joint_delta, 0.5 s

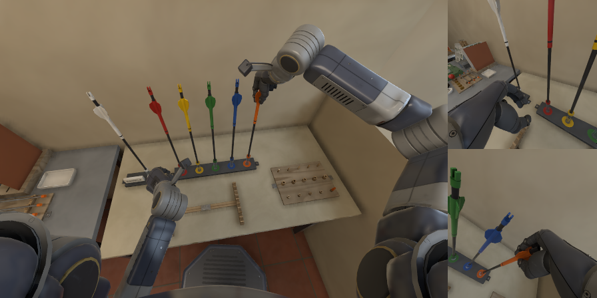R joints 32 90 -73 90 62 -80 44, 573 -102 431, 2 -3 -100, 98 20 2, 0, tips 13 43 121, 26 57 126, 6 49 123, -10 43 56, -22 42 51. L joints -1 -20 -19 125 -47 -74 89, 383 214 218, 46 -10 -88, -42 -90 -12, 22, tips 16 -28 125, 24 -66 125, 7 -65 126, -10 -40 66, -21 -39 60. Torso joints 636. Base. Camera 100 3 789, 59 2 -80, 4 -100 0

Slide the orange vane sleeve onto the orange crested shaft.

R490534522475540470485505t500494500i501506500m500506500r500500500l500500500 L499497500501498502502501t500500500i500499500m499499500r500500500l501500499 T501 B500500500
